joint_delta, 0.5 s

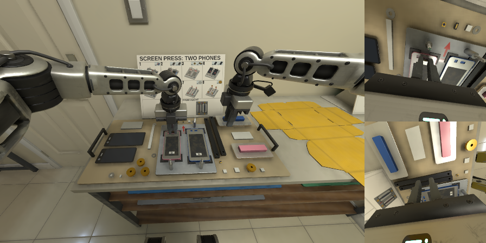R joints 102 43 -100 98 -81 87 -36, 463 -187 929, 0 0 -100, -100 -1 0, 20. L joints 98 13 -107 81 -80 76 -115, 479 26 865, 0 0 -100, 1 -100 0, 12. Torso joints 349. Base. Camera 124 -3 1230, 75 -2 -66, -3 -100 0

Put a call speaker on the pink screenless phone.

L497499499497497497499497 B500500500
